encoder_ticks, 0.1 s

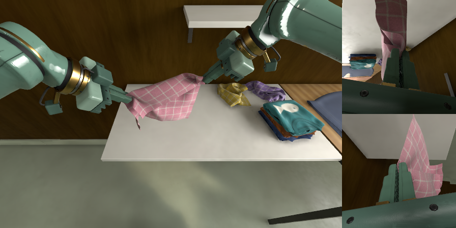R joints 104 46 -75 106 121 -83 -8, 543 -110 1046, 26 51 -82, -96 2 -29, 3. L joints 81 53 -53 133 103 -92 27, 473 127 1028, 44 -48 -76, 89 34 30, 3. Torso joints 247. Base. Head 0 48. Camera 184 0 1280, 67 0 -74, 0 -100 0
3229,2568,1189,3257,3421,1101,1956,3,2971,2653,1450,3560,3223,1003,2359,3,247,0,0,2048,2049,2593

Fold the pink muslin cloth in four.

3208,2565,1197,3250,3424,1101,1898,0,3012,2644,1438,3548,3273,964,2358,0,247,0,0,2048,2049,2593
